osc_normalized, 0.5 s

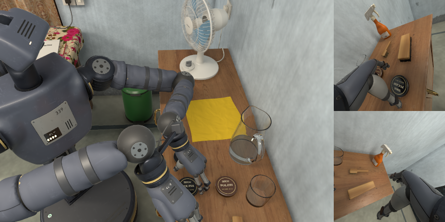R 615 34 263, 0 0 -100, 100 0 0, 96, tips 15 -12 123, 21 106 124, 4 106 125, -13 107 122, -28 104 102. L 523 204 72, 1 0 -100, -100 0 -1, 96, tips 15 12 123, 23 -104 125, 6 -106 125, -10 -40 66, -22 -39 60. Camera 744 -152 859, -45 50 -74, 74 67 0

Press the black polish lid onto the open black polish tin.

[0.000, 0.000, 0.000, 0.000, 0.000, 0.000, -1.00, 0.000, 0.000, 0.000, 0.000, 0.000, 0.000, 0.000, 0.000, 0.000, 0.000, 0.000, 0.000, 0.000, 0.000, 0.000, 0.003, 0.001, -0.358, 0.000, 0.000, 0.000, -1.00, 0.001, -0.001, 0.002, 0.000, -0.006, 0.002, 0.000, 0.010, 0.001, 0.000, 0.000, 0.004, -0.001, -0.006, 0.000]
